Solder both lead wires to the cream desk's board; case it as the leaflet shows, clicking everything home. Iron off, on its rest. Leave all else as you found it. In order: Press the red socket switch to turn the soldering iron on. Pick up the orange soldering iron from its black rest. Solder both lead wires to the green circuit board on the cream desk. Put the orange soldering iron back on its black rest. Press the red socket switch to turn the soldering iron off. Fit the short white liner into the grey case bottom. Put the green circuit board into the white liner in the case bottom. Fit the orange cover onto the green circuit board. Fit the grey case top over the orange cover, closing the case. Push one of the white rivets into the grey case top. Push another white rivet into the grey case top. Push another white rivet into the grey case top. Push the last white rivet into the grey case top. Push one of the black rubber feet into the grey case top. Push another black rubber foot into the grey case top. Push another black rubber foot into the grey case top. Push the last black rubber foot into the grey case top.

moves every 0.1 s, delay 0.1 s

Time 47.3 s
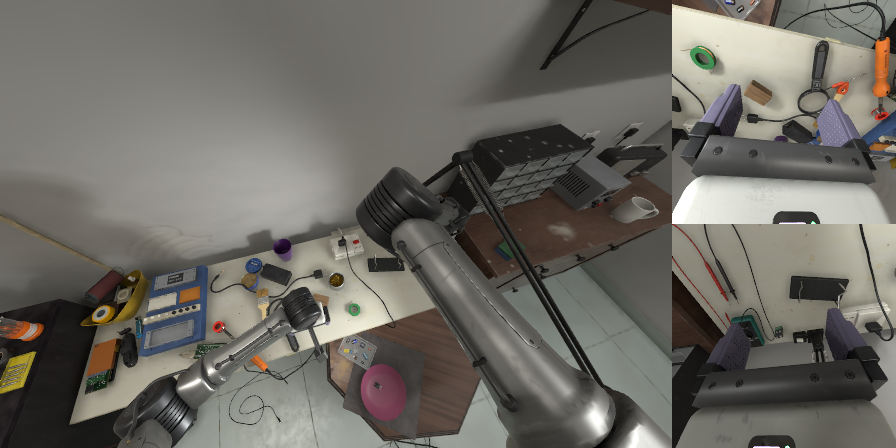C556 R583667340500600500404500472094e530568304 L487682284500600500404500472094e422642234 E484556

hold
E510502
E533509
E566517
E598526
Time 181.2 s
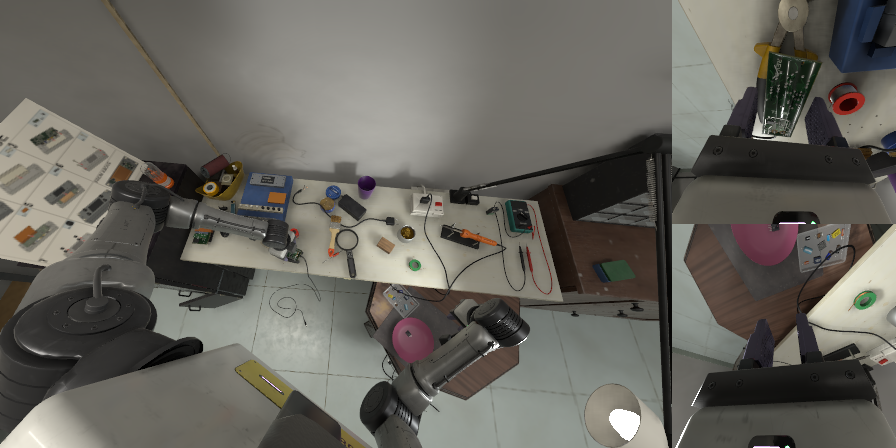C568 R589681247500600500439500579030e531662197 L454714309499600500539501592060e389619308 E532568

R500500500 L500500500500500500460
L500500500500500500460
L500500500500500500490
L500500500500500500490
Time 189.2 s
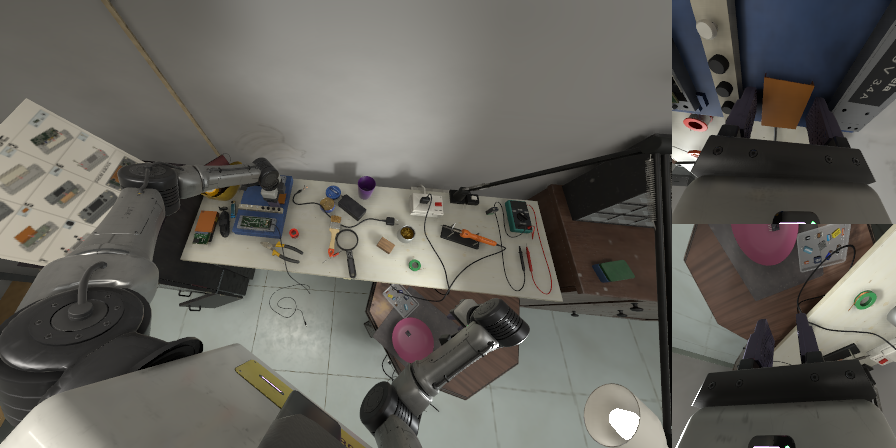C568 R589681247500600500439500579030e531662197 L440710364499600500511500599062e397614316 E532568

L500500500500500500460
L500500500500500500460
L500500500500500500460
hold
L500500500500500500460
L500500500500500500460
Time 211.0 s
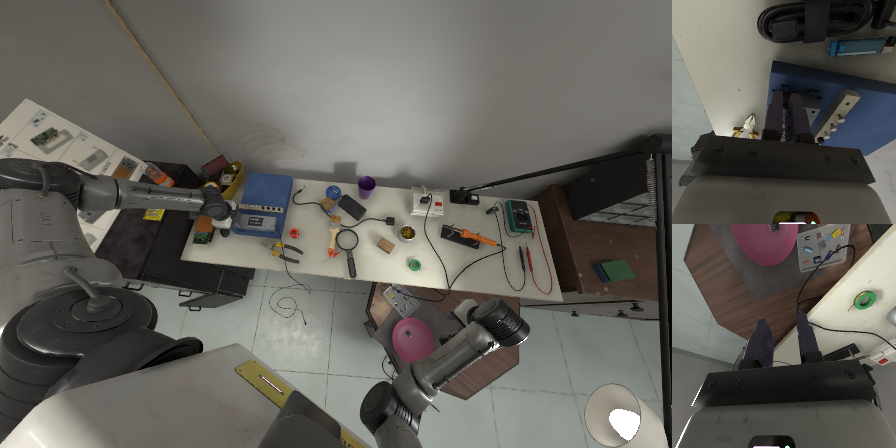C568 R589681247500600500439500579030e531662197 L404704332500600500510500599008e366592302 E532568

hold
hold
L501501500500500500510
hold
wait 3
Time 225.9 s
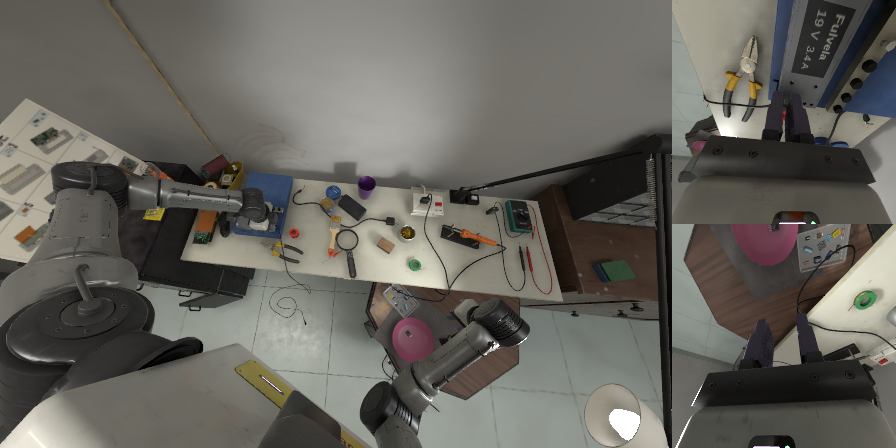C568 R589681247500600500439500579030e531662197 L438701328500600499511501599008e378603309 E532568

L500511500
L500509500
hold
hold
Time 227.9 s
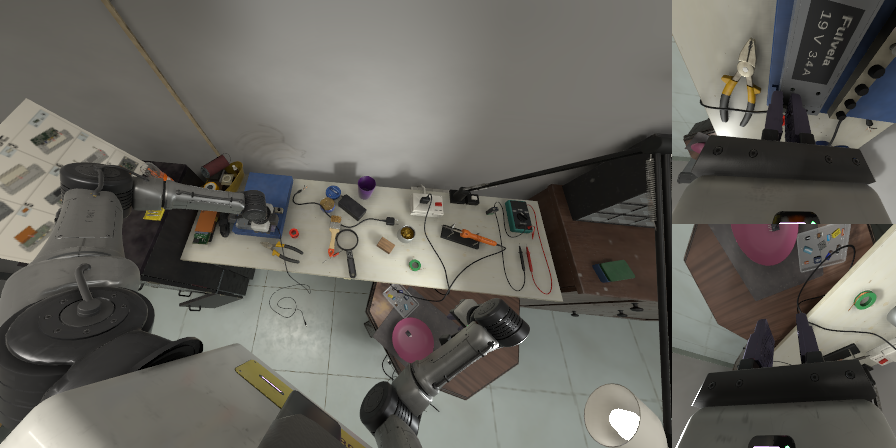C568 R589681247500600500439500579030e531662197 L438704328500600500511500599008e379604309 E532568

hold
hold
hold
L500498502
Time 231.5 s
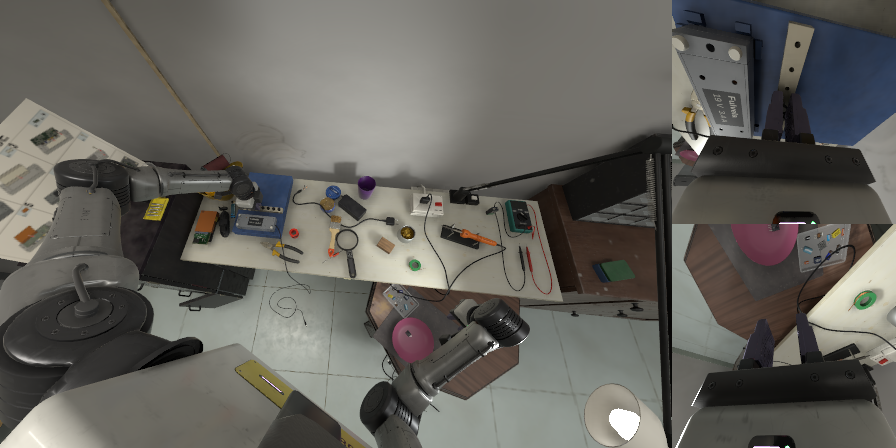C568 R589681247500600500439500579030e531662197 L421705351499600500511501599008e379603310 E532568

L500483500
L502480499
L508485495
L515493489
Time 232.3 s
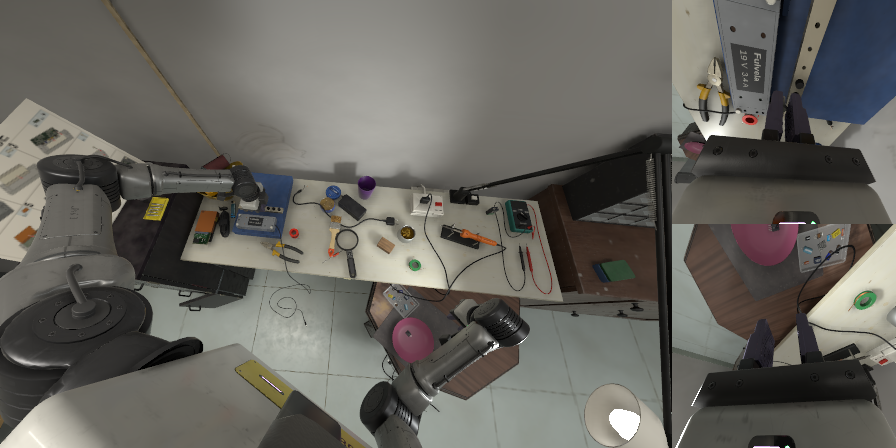C568 R589681247500600500439500579030e531662197 L430697344499600500511500599008e377599310 E532568

L517501487
L510502492
L505502496
hold
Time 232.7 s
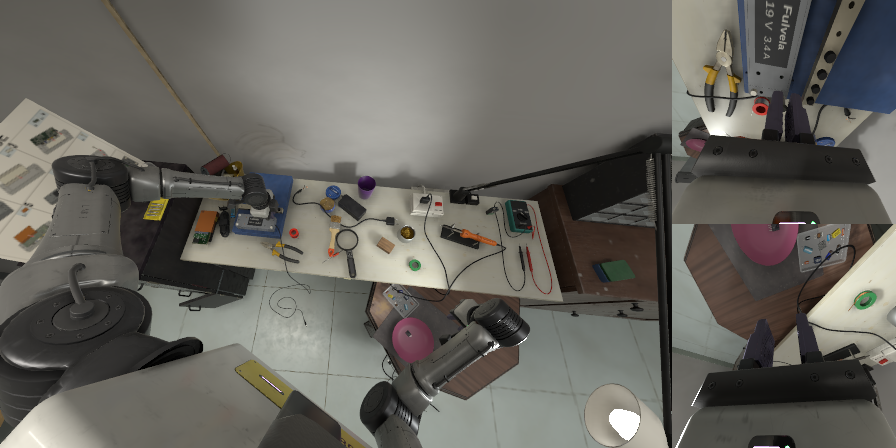C568 R589681247500600500439500579030e531662197 L439697338499600500511500599008e380601311 E532568

hold
hold
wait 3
L500502500
L500504501
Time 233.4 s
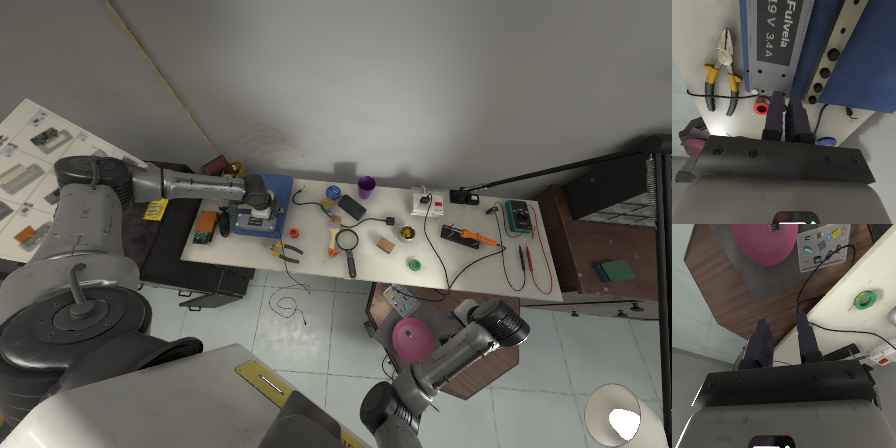C568 R589681247500600500439500579030e531662197 L439697338499600500511501599008e380602311 E532568

L500505501
L500504500
hold
L500501500
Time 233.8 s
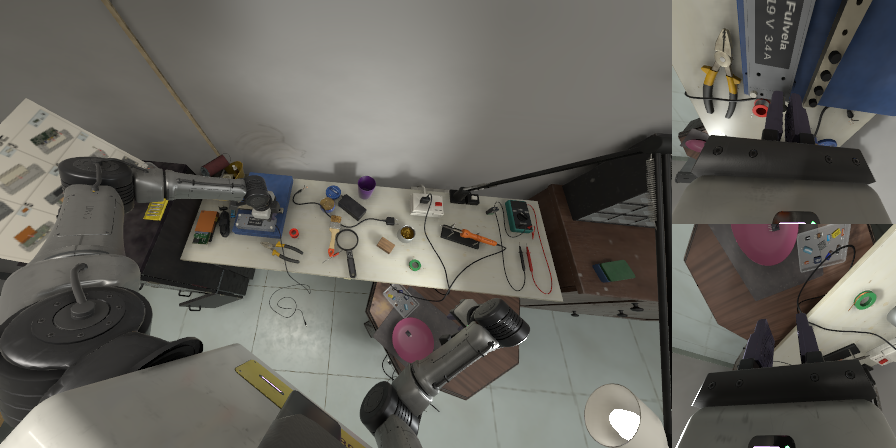C568 R589681247500600500439500579030e531662197 L439699338499600499511501599008e381602311 E532568

hold
hold
L500504500
L500508500
L500511500
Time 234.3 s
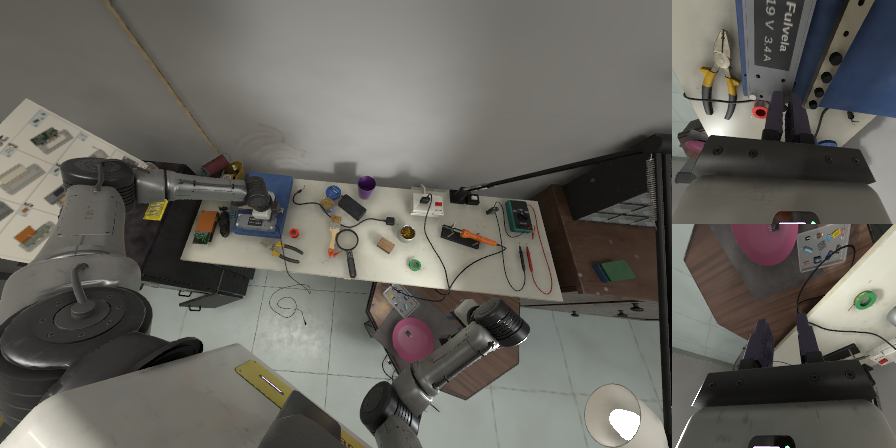C568 R589681247500600500439500579030e531662197 L439700338499600499511501599008e381603311 E532568

L500512500
L500511500
L500509500
L500509500501500500500
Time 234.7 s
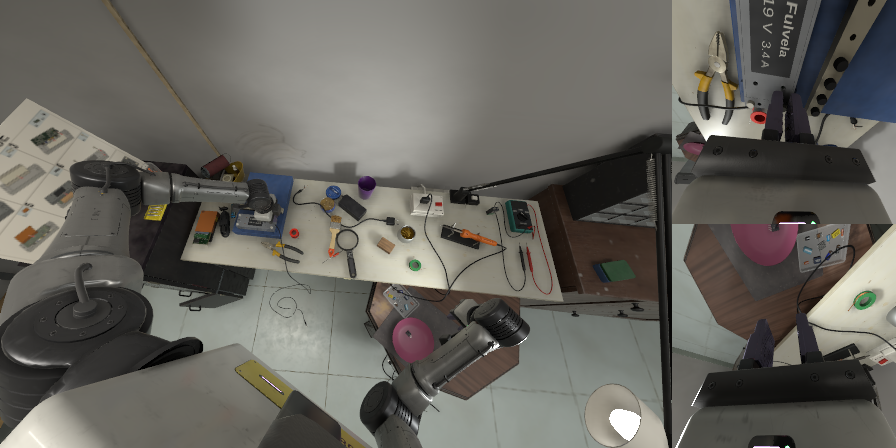C568 R589681247500600500439500579030e531662197 L439704338499600499511501599008e382605311 E532568

hold
hold
L500505500
L500502500
L500499500
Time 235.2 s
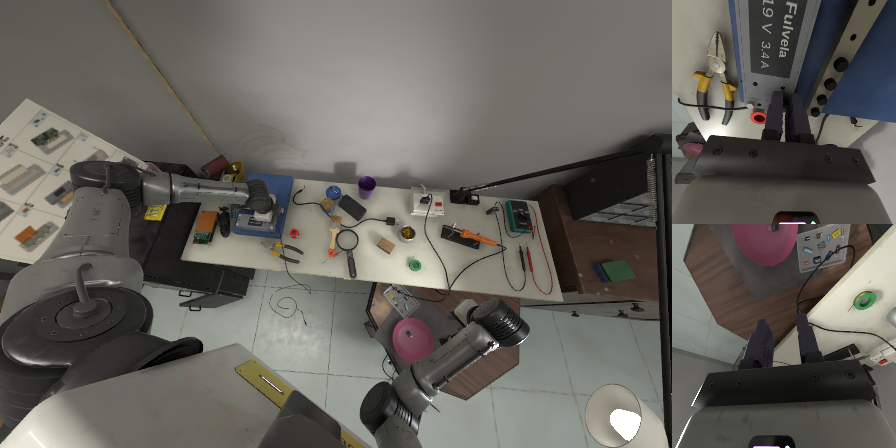C568 R589681247500600500439500579030e531662197 L439704338500600500511500599008e382605311 E532568

L500497500
hold
hold
L501501501
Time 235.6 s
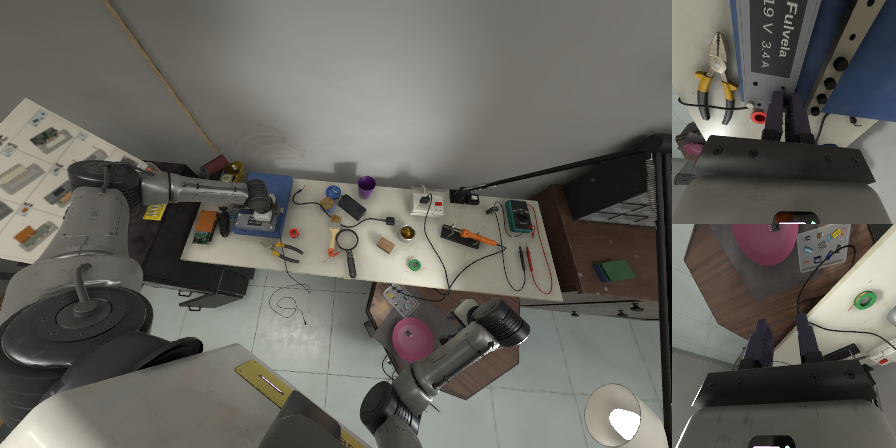C568 R589681247500600500439500579030e531662198 L439703338499600500511500599008e382605311 E532568

L500503501
L500502500
hold
hold
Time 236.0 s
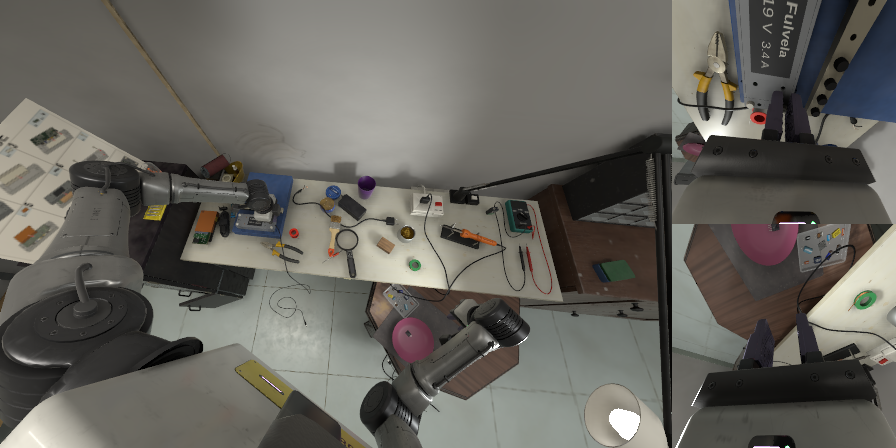C568 R589681247500600500439500579030e531662197 L439704338499600500511500599008e382605311 E532568

L500501500500500500510
hold
hold
hold
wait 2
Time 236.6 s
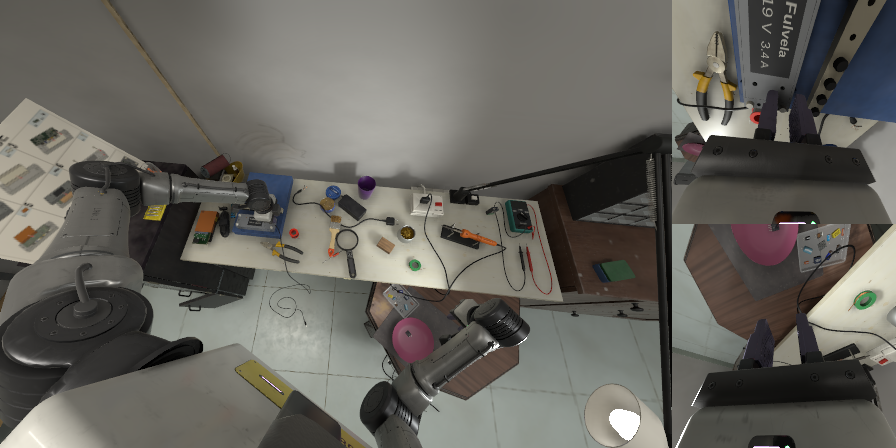C568 R589681247500600500439500579030e531662197 L439704338500600500511500599018e382605311 E532568

L500498500
L500493500
L495491505500500500503
L487494512
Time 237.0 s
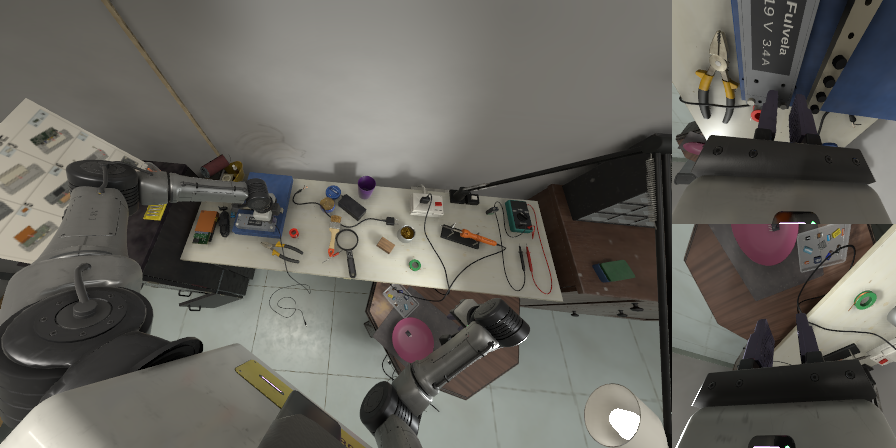C568 R589681247500600500439500579030e531662197 L439702338500600500511500599018e382605311 E532568

L479498519
L474500525
L475500524
L481500517
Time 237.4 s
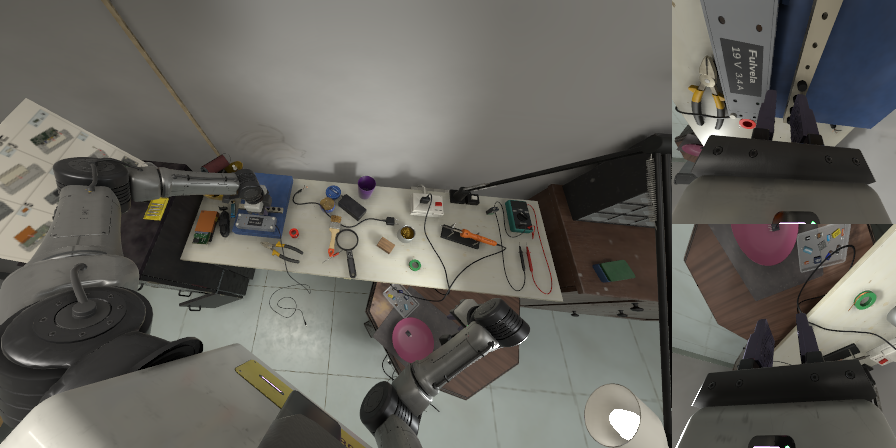C568 R589681247500600500439500579030e531662197 L429701347500600500511500599021e379602311 E532568

L489500509
hold
hold
hold
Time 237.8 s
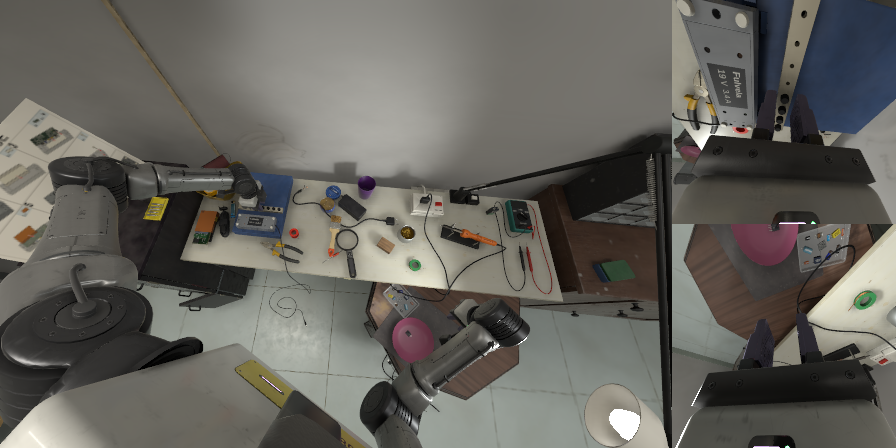C568 R589681247500600500439500579030e531662197 L425701350500600500511500599021e379601310 E532568

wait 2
L501506501
L502511502
L502513501
L500511501500499500500
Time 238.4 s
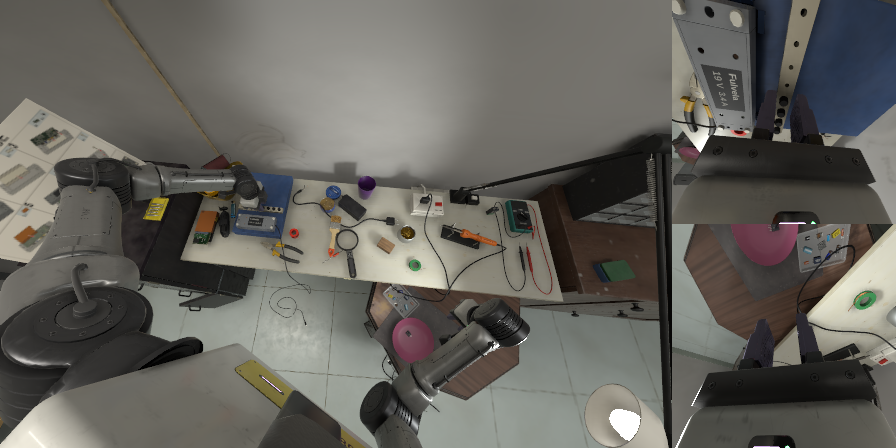C568 R589681247500600500439500579030e531662197 L426703351500600500511500599021e380603311 E532568

L500506500
hold
L500500500
L500500500500500500479
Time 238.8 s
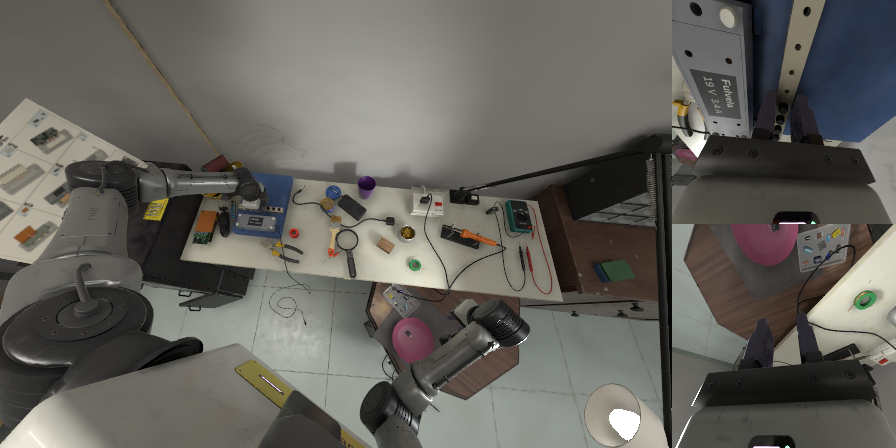C568 R589681247500600500439500579030e531662197 L426706351500600500510500599021e381605311 E532568

hold
hold
hold
hold
hold
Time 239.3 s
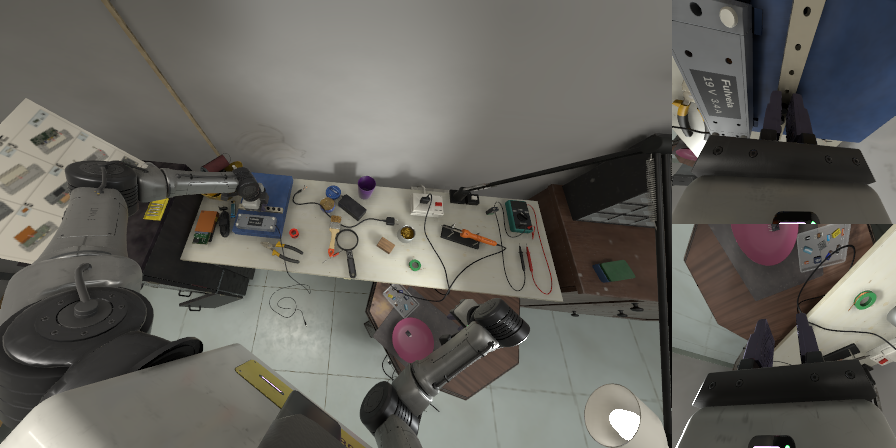C568 R589681247500600500439500579030e531662197 L426706351500600500510500599010e381605311 E532568

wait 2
L500494500
L500487500
L500484497
L502486492
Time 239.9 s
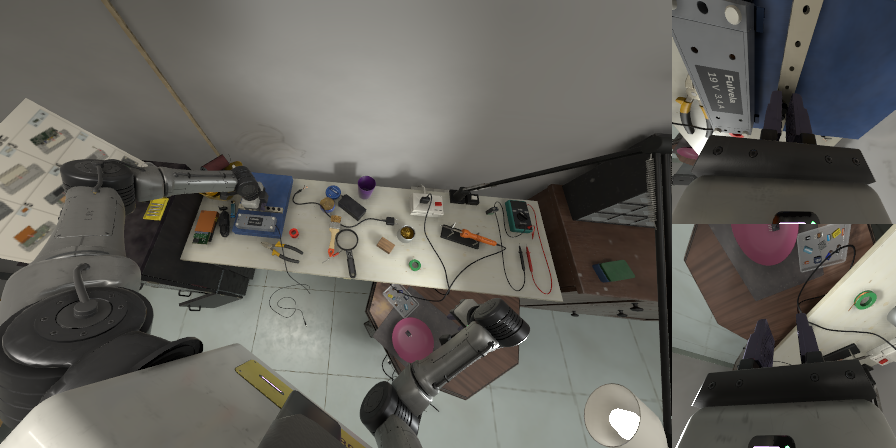C568 R589681247500600500439500579030e531662197 L426703351499600500511500599010e380603311 E532568

L505491479e492489498
L509497467
L509500462
L509502464
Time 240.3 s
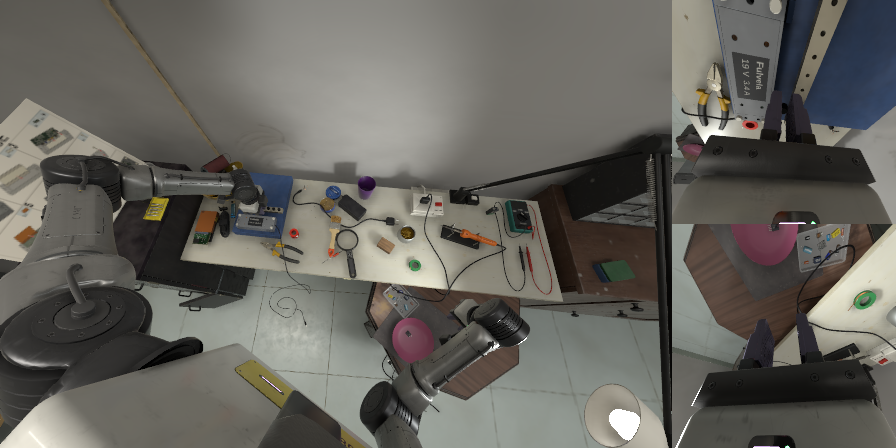C568 R589681247500600500439500579030e531662197 L428699342499600500510500599010e377599309 E532568

L506504474
L503505486
L502503494
L501501498
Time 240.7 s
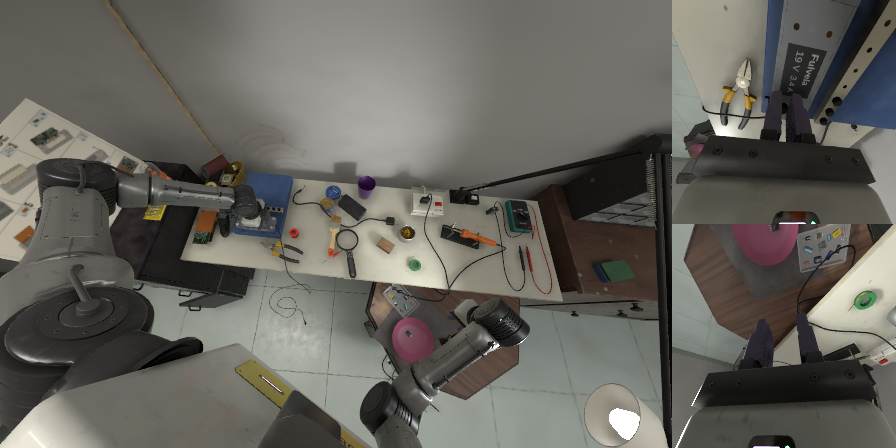C568 R589681247500600500439500579030e531662197 L431701331500600500510500599010e375600308 E532568

hold
hold
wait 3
L500502501
L500503501
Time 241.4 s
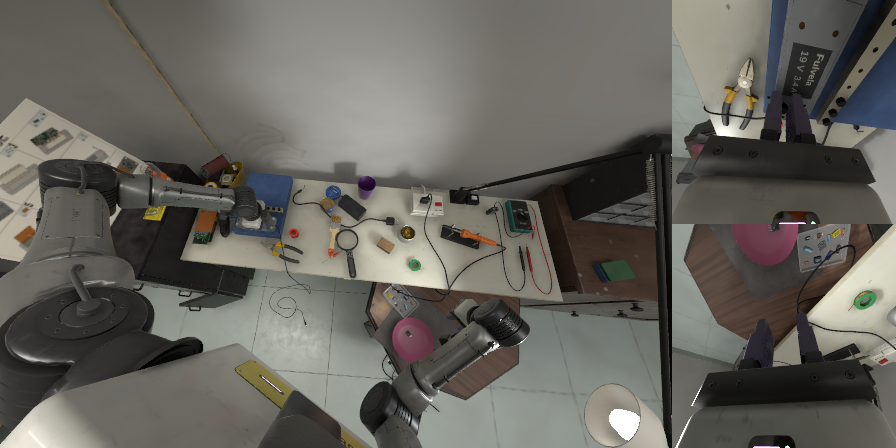C568 R589681247500600500439500579030e531662197 L431701330500600500510500599010e375600308 E532568

L500504500
L500504499
hold
hold
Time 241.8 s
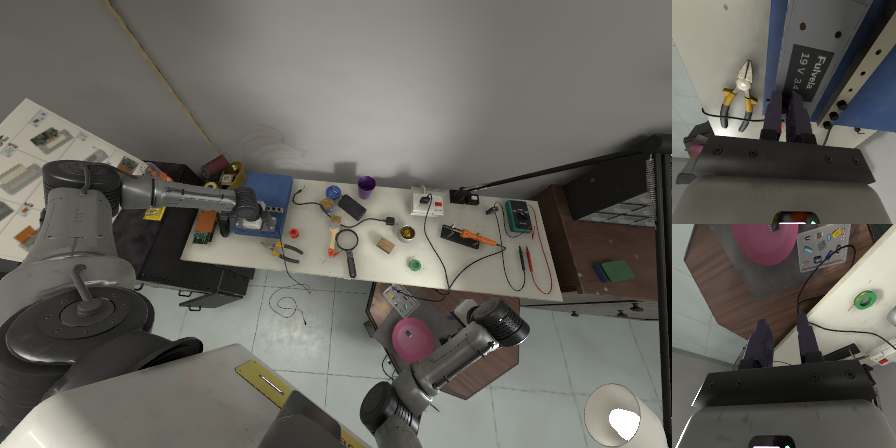C568 R589681247500600500439500579030e531662197 L431703330500600500510500599010e376601308 E532568

hold
L500502500
L500504500
L500507500
L500509500
hold
L499508500
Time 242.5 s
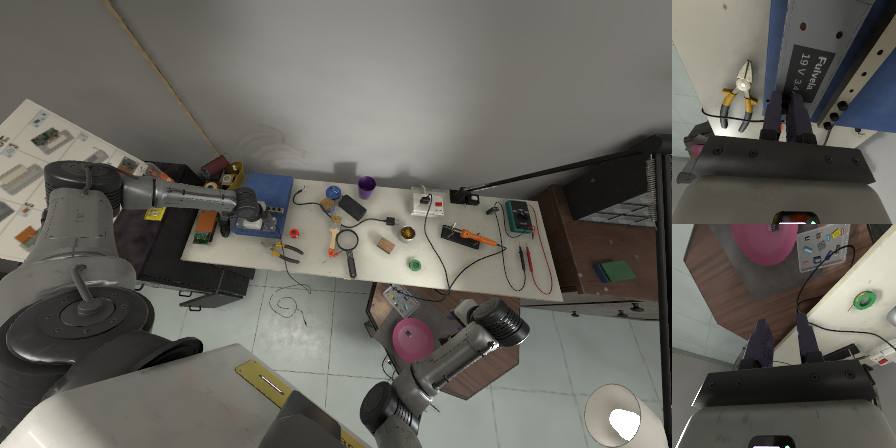C568 R589681247500600500439500579030e531662197 L431703330500600500511500599011e376601308 E532568

hold
hold
hold
hold
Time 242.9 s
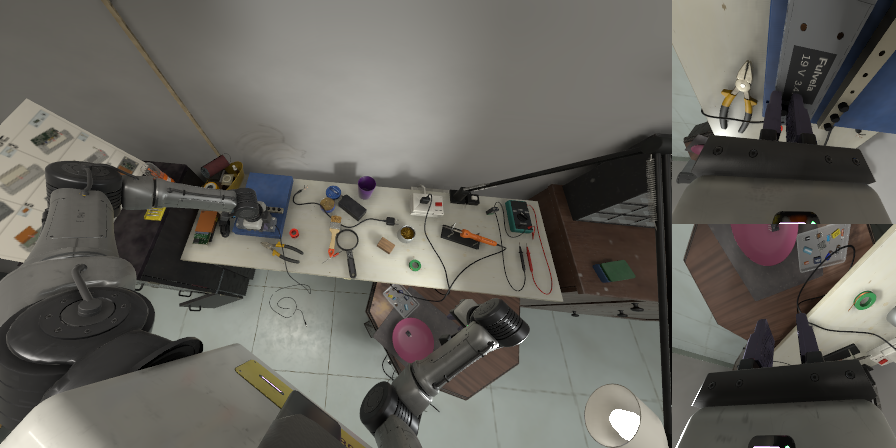C568 R589681247500600500439500579030e531662197 L431704330500600500511500599011e376602308 E532568

L499503500
L499501500
L499499500
L499497500
hold
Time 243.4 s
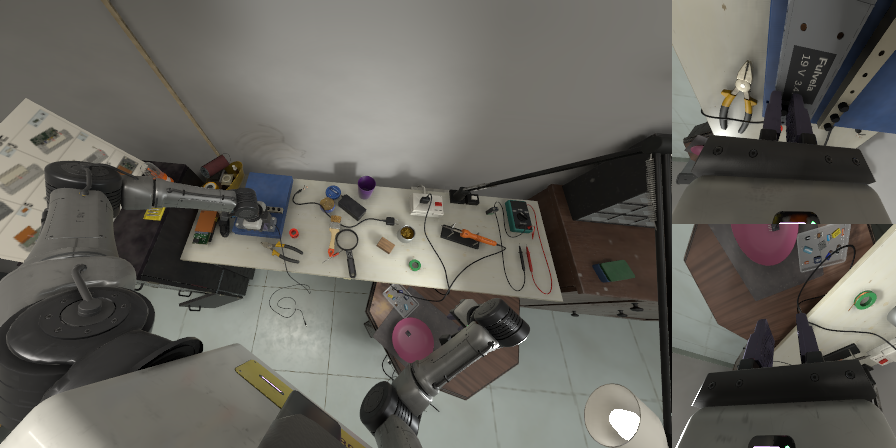C568 R589681247500600500439500579030e531662197 L431704330500600500511500599011e376601308 E532568

L500498501
L501501501
L501503500
L500502500
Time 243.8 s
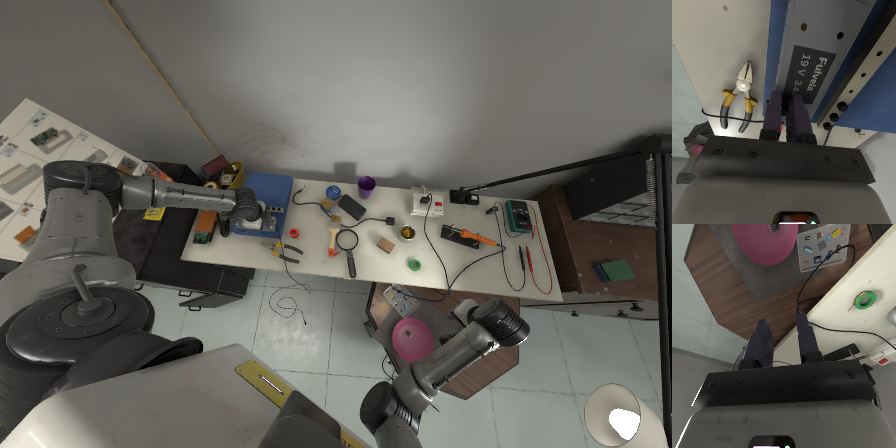C568 R589681247500600500439500579030e531662197 L431703330500600500510500599011e376601308 E532568

hold
hold
L499496500
L499493500
L500498501
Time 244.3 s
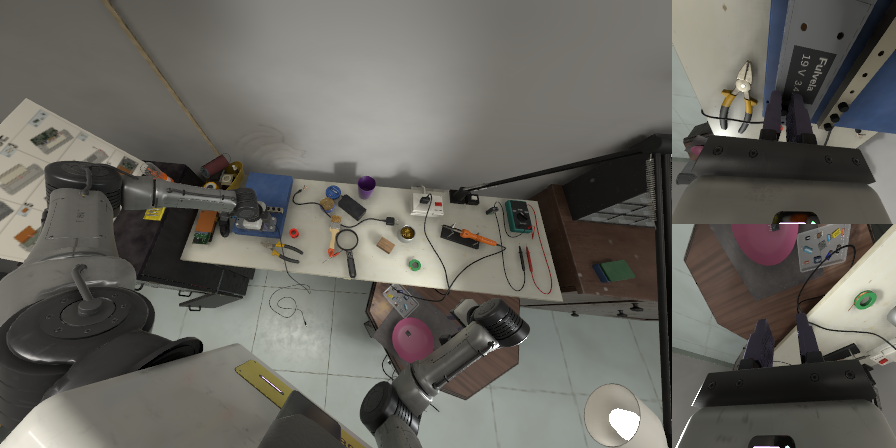C568 R589681247500600500439500579030e531662197 L431703330500600500511500599011e376601308 E532568

L501506501
L501510500
L500511500
L500511500
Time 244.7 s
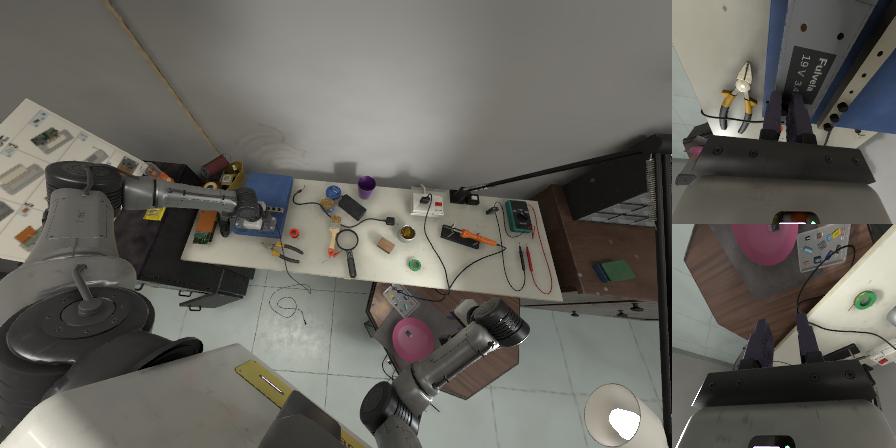C568 R589681247500600500439500579030e531662197 L431704330499600500511500599011e376602308 E532568

hold
hold
hold
L500507500
L500503500
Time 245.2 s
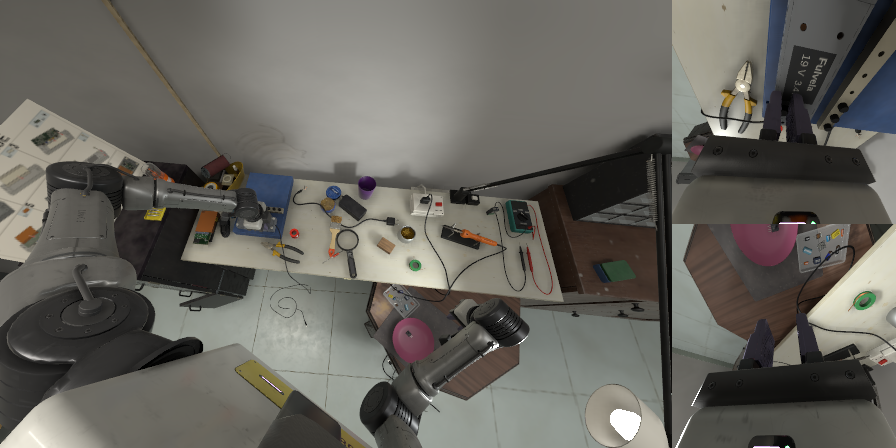C568 R589681247500600500439500579030e531662197 L431704330500600500511500599011e376602308 E532568

L500500500
L500497500
hold
hold
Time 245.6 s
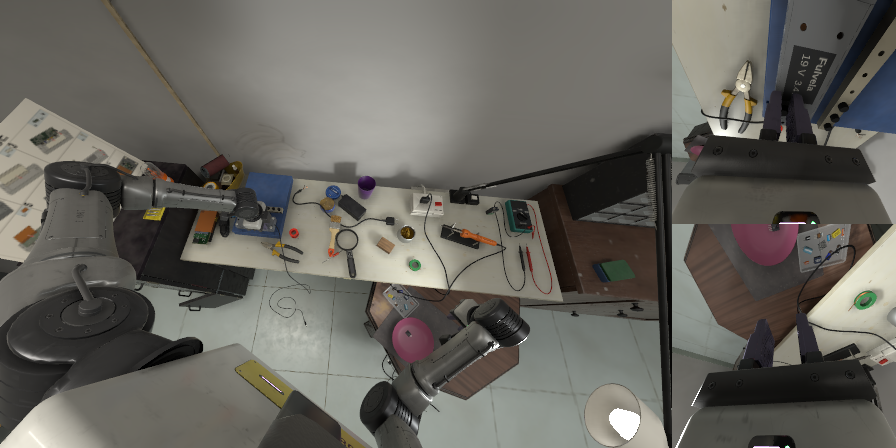C568 R589681247500600500439500579030e531662198 L431703330500600500511500599011e376601308 E532568

L500501500
L500503500
hold
hold
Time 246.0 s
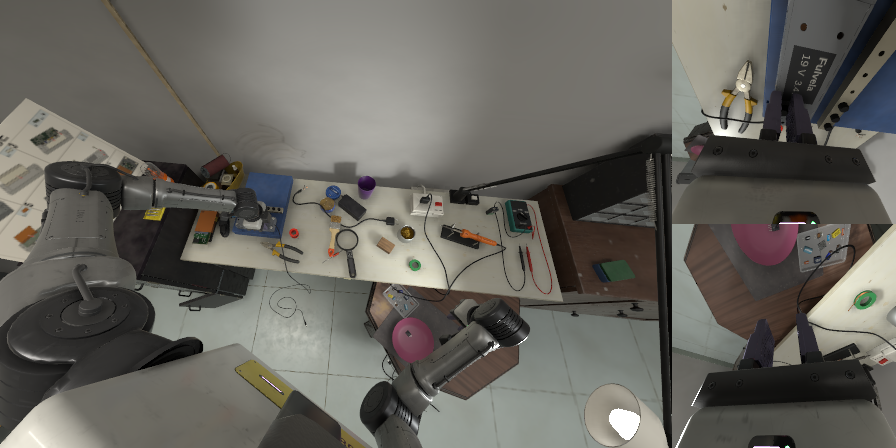C568 R589681247500600500439500579030e531662197 L431704330500600500510500599011e376602308 E532568

hold
L500501501500500500510
hold
hold
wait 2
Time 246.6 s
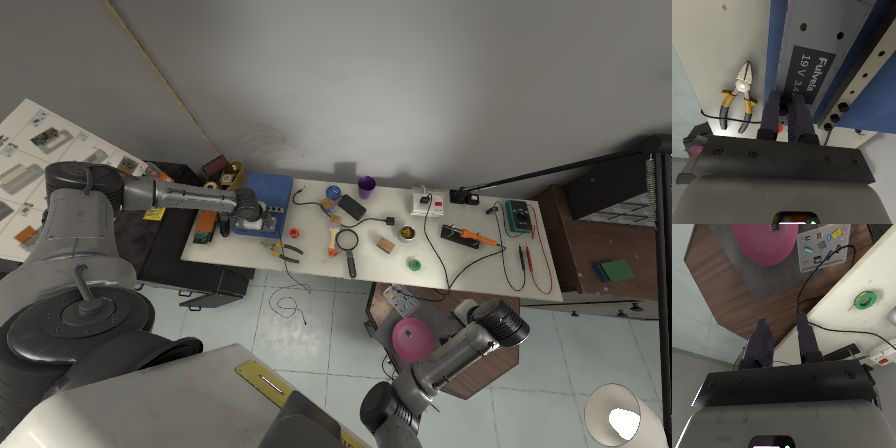C568 R589681247500600500439500579030e531662197 L431704330500600500510500599018e376602308 E532568

L500501500
L500500500
L500496500
L500492502
L500492507
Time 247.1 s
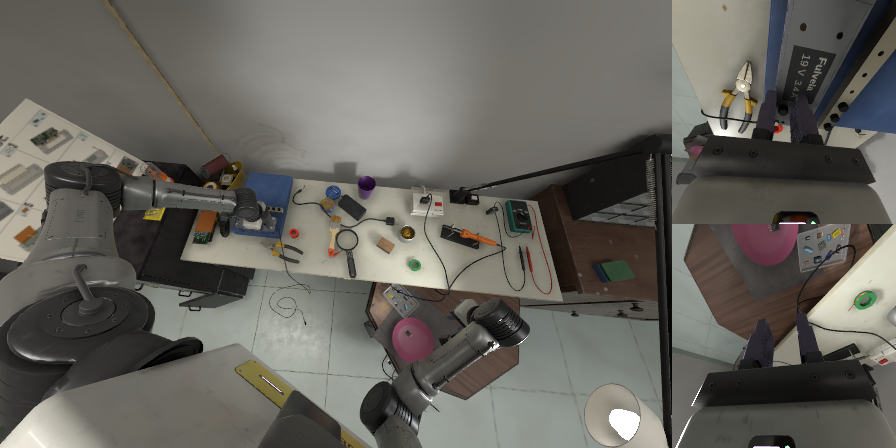C568 R589681247500600500439500579030e531662197 L431703330500600500511500599021e376601308 E532568

L500495514
L500499524
L500500531
L500500532
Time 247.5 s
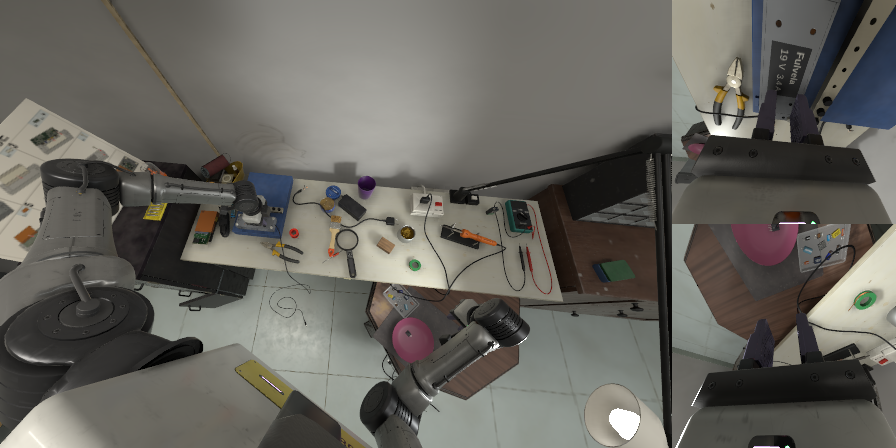C568 R589681247500600500439500579030e531662197 L431701337500600500510500599021e376601309 E532568

L500500529
L500501520
L500501512
L500500505
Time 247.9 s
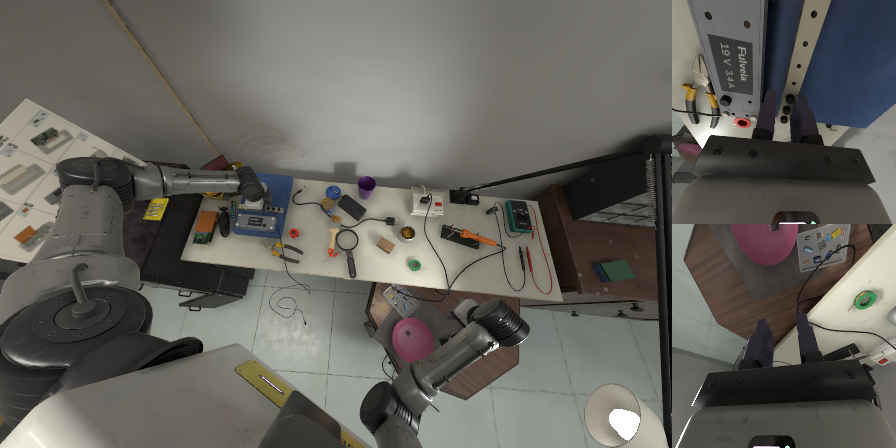C568 R589681247500600500439500579030e531662197 L431701348500600500510500599021e380602311 E532568

hold
hold
hold
hold
L501506501
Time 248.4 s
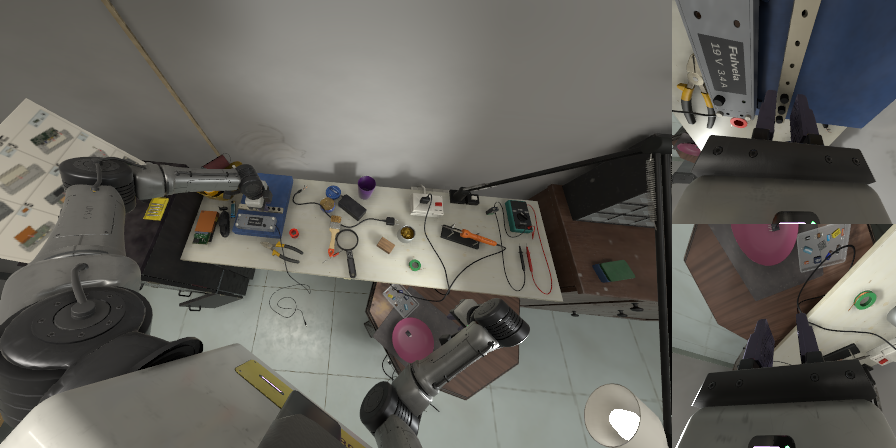C568 R589681247500600500439500579030e531662197 L431701350500600500510500599021e381603311 E532568

L501511501
L501513501
L500511500
L500506500
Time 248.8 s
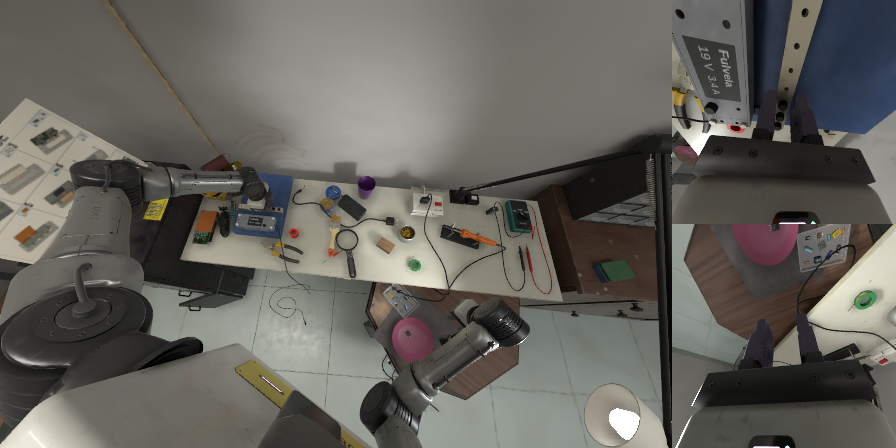C568 R589681247500600500439500579030e531662197 L431705350500600500511500599021e383605312 E532568

L500502500
hold
L500500500500500500479
hold
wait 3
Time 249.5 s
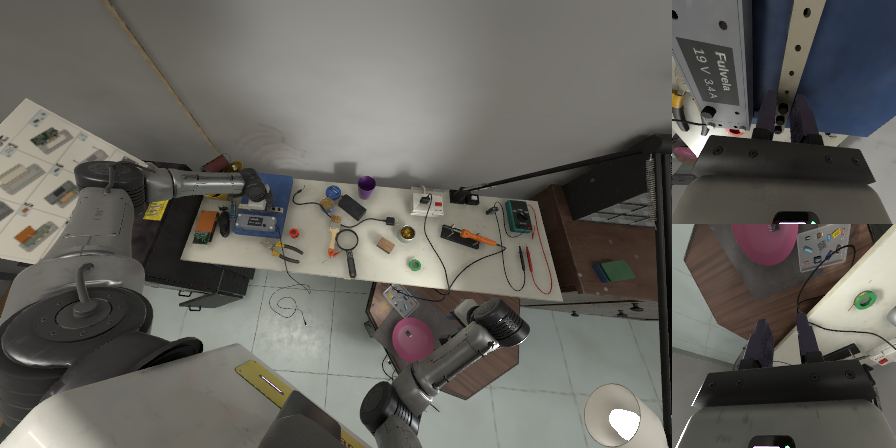C568 R589681247500600500439500579030e531662197 L431706350500600500511500599021e384606312 E532568

hold
hold
hold
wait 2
L500495500
